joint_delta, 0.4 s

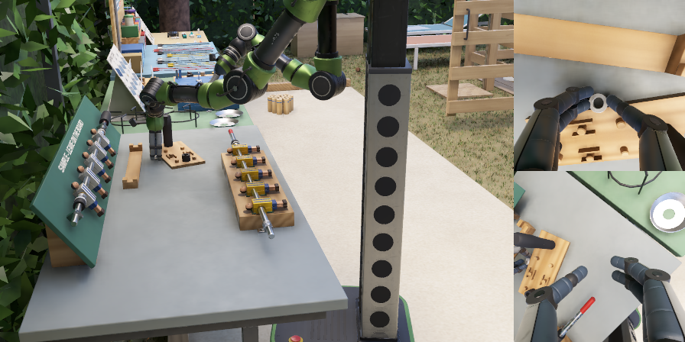R joints 25 -9 129 45 -92 100, 463 -300 985, 37 -8 -93, -48 -87 -12, 33, tips 0 -26 145, 12 24 147, -12 25 146. L joints -23 31 56 31 -62 119, 632 -59 837, 5 5 -100, 28 -96 -3, 19, tips 0 18 144, 12 -16 145, -12 -20 147. Torso joints 680. Base. Camera 29 1897 1514, 12 -93 -35, -99 -12 -3

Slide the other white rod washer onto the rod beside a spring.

R500500500500500500501t500501500i500500500m500500500 L500493551489462525485t500496499i500501500m500506498 B500500500
